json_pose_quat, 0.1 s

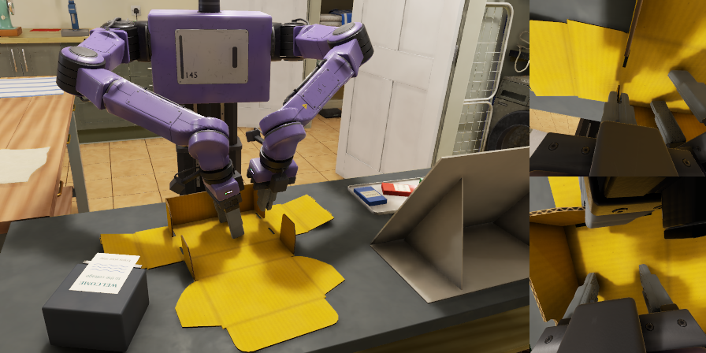R 529 -3 17, -5 21 -98, 97 26 0, 62. L 508 78 52, -32 -8 -95, 23 -97 0, 4. Base. Camera 1360 -107 521, -89 19 -42, 20 98 3
{"right": {"position": [0.529, -0.003, 0.017], "rotation": [0.087, -0.604, -0.789, -0.068], "gripper": 0.062}, "left": {"position": [0.508, 0.078, 0.052], "rotation": [0.021, 0.980, 0.114, -0.164], "gripper": 0.004}, "base": [0.000, 0.000, 0.000]}

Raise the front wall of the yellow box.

{"right": {"position": [0.528, -0.003, 0.002], "rotation": [0.090, -0.603, -0.790, -0.069]}, "left": {"position": [0.511, 0.078, 0.045], "rotation": [0.018, 0.981, 0.118, -0.155], "gripper": 0.020}}
